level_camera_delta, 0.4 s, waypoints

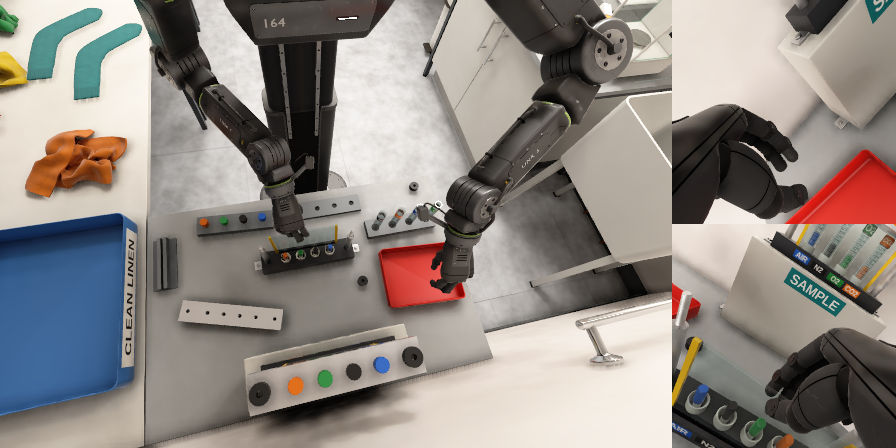R -27 686 244, 24 96 -14, 19 -19 -96, 0, tips 13 32 104, 20 45 105, 5 44 105, -8 36 47, -18 35 43. L 268 636 137, 0 100 0, -3 0 100, 20, tips 13 -23 104, 20 -56 106, 6 -56 105, -8 -34 55, -18 -33 50. Base. Camera 829, 7 93 36, 100 -8 0

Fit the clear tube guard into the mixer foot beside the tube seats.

R499503494504500504500t502510496i498496499m500496498r500499500l500500500 L500500500500500500501t500500500i500500500m500500500r500500500l500500499 B500500500
